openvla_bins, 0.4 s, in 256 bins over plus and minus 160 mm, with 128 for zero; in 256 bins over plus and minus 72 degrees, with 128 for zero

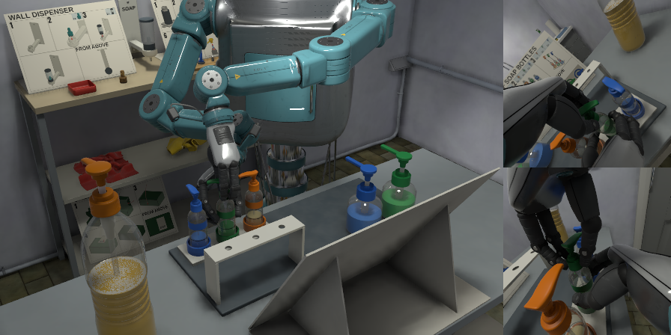R -56 100 1132, 32 89 -34, -93 22 -28, 35, tips 14 21 125, 24 70 126, 7 72 126. L -56 49 1101, 2 88 47, -38 -43 82, 14, tips 15 -31 124, 22 -60 125, 6 -60 125. Base. Camera 707, -2 -88 -48

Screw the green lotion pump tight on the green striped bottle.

128 128 128 128 128 128 44 130 148 123 127 123 126 127 120 125 128 129 128 130 187 160 2 128 128 128 128 128 128 128 128 128 128 128 128
